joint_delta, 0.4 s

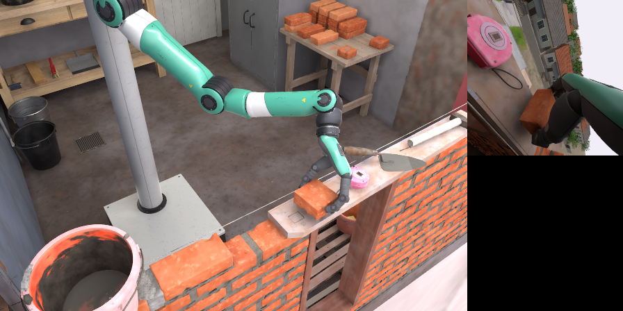R joints -32 47 59 -46 -85 8, 793 251 83, 2 -64 -77, 99 10 -5, 89, tips 23 4 154, 30 114 155, 6 113 154. Camera 1339 -341 910, -65 38 -65, 53 85 -3

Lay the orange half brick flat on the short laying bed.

R509488527502493487485t498522500i500487500m500491499
